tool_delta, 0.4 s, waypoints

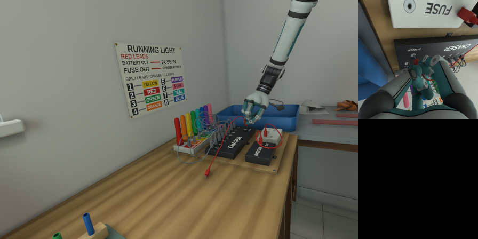R 285 248 774, -53 85 -4, -84 -53 -8, 24, tips 0 31 92, 11 -1 143, 10 -6 122, 8 -15 110, -11 -1 143. Base. Camera 319, -3 24 97, 99 13 0

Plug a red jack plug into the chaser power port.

R499501501500495509501t500497508i487501492m497497495r506498489l513500492 B500500500
